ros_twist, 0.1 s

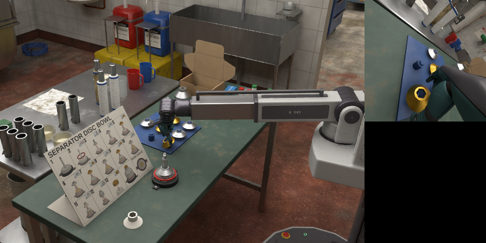R 772 125 49, -23 -8 -97, 70 -71 -11, 50, tips 15 0 122, 15 94 121, 7 36 86, -9 31 78, -18 32 70. Base. Camera 96 1568 1077, 33 -80 -51, -92 -39 1

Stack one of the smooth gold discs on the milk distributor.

twist: {linear: {x: -0.018, y: -0.013, z: -0.058}, angular: {x: 0.00, y: 0.00, z: 0.00}}
gripper: {position: 0.051}
thumb: {thumb_x: 0.000, thumb_y: 0.000, thumb_z: 0.000}
index: {index_x: 0.000, index_y: 0.000, index_z: 0.000}
middle: {middle_x: 0.000, middle_y: 0.000, middle_z: 0.000}
ring: {ring_x: 0.000, ring_y: 0.000, ring_z: 0.000}
little: {little_x: 0.000, little_y: 0.000, little_z: 0.000}
cmd_vel: {linear: {x: 0.000, y: 0.000}, angular: {z: 0.00}}
